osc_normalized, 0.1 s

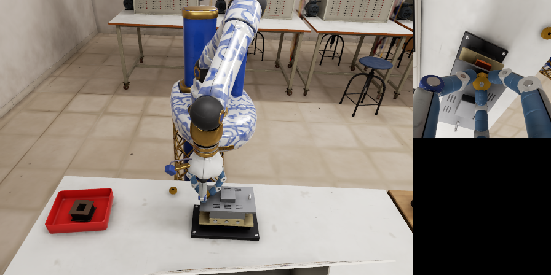R 502 -94 126, -1 1 -100, -95 31 1, 20, tips 0 -17 146, 14 10 146, -18 9 146. Base. Camera 1026 -203 703, -79 16 -59, 18 98 3

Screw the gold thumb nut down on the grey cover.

[0.000, 0.005, 0.006, 0.012, 0.000, -0.006, 0.90, 0.000, -0.025, 0.012, 0.025, 0.019, 0.007, -0.032, 0.014, 0.013, 0.000, 0.000, 0.000]
